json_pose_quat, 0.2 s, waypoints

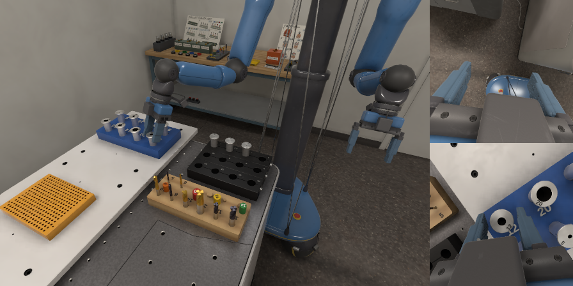R 566 -428 994, 35 -15 -92, -40 -92 0, 49. L 377 240 1013, 37 0 -93, 1 -100 0, 94. Base. Camera 1068 40 1449, -73 -33 -60, -42 91 1
{"right": {"position": [0.566, -0.428, 0.994], "rotation": [0.040, 0.960, -0.201, 0.193], "gripper": 0.049}, "left": {"position": [0.377, 0.240, 1.013], "rotation": [0.000, 0.982, 0.003, 0.191], "gripper": 0.094}, "base": [0.000, 0.000, 0.000]}

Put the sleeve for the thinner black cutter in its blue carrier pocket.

{"right": {"position": [0.567, -0.429, 0.994], "rotation": [0.039, 0.960, -0.201, 0.192], "gripper": 0.050}}
